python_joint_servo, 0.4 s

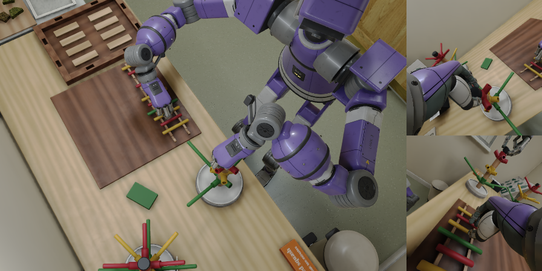R joints 39 55 -14 101 97 -78 -62, 427 -251 52, 3 14 -99, 20 97 14, 14, tips 15 32 124, 24 62 126, 6 62 125, -10 40 66. L joints 106 36 -62 115 71 -99 57, 466 61 261, -16 1 -99, -95 27 16, 23, tips 15 -24 124, 23 -61 125, 6 -63 125, -10 -43 55. Torso joints 458. Base. Camera 817 237 1266, -32 -25 -92, -72 69 6
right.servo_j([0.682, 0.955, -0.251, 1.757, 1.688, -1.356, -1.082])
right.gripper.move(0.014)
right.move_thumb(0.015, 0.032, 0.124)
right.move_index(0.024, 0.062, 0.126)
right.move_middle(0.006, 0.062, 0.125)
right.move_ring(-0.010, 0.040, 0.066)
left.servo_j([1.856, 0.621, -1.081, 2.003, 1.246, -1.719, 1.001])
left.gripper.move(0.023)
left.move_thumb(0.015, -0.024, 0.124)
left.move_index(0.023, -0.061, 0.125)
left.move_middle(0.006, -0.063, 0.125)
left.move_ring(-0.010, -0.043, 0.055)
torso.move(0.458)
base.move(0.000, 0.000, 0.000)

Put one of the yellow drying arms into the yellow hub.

right.servo_j([0.674, 0.942, -0.260, 1.738, 1.677, -1.346, -1.102])
right.move_index(0.023, 0.061, 0.125)
left.servo_j([1.851, 0.620, -1.087, 1.994, 1.245, -1.719, 0.995])
left.gripper.move(0.008)
left.move_thumb(0.016, -0.054, 0.113)
left.move_index(0.022, -0.053, 0.122)
left.move_middle(0.006, -0.052, 0.121)
